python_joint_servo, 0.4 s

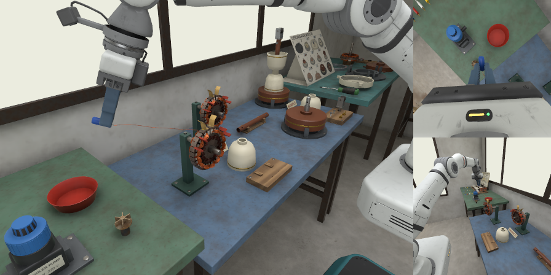R joints -60 50 40 0 68 0, 453 678 1081, 19 32 -93, 87 -50 0, 11. Torso joints 453. Base. Camera 2 820 1267, 68 -56 -47, -64 -77 -2
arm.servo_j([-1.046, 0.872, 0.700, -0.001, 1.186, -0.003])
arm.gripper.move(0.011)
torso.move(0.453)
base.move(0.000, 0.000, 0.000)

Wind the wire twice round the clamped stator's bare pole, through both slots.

arm.servo_j([-1.136, 0.595, 1.202, -0.001, 0.989, 0.002])
arm.gripper.move(0.000)
